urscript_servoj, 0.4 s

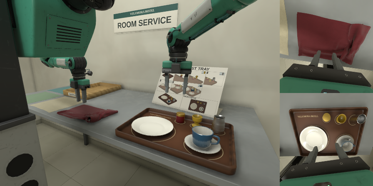R joints 63 91 -90 137 -110 72 -140, 329 -402 192, 0 0 -100, 16 -99 0, 60. L joints 49 37 -101 136 -138 90 102, 256 111 87, -1 0 -100, 0 -100 0, 40. Torso joints 788. Base. Camera -258 -571 335, 84 49 -25, 50 -86 0
servoj([1.1063, 1.5931, -1.5653, 2.3846, -1.9130, 1.2496, -2.4513]) # right
rq_move(115) # right
servoj([0.8609, 0.6514, -1.7595, 2.3725, -2.4017, 1.5706, 1.7750]) # left
rq_move(162) # left
set_torso([0.788])
set_base([0.000, 0.000, 0.0000])

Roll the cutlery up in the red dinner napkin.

servoj([1.1062, 1.5930, -1.5654, 2.3859, -1.9141, 1.2496, -2.4498]) # right
servoj([0.8581, 0.4282, -1.6981, 2.2442, -2.3314, 1.6556, 1.8244]) # left
rq_move(123) # left
set_base([0.000, 0.000, 0.0001])
